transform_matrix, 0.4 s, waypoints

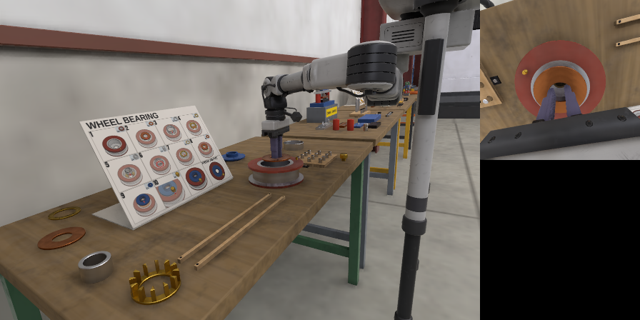R 527 178 88, 1 1 -100, 0 100 1, 18. Base. Camera 92 1005 324, 56 -79 -25, -82 -56 -7
matrix: -1.000 0.002 0.011 0.527 0.002 1.000 0.006 0.178 -0.011 0.006 -1.000 0.088; gripper: 0.018
base: 0.000 0.000 0.000

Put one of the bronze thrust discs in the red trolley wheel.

matrix: -1.000 0.001 0.009 0.528 0.001 1.000 0.008 0.178 -0.009 0.008 -1.000 0.086; gripper: 0.021
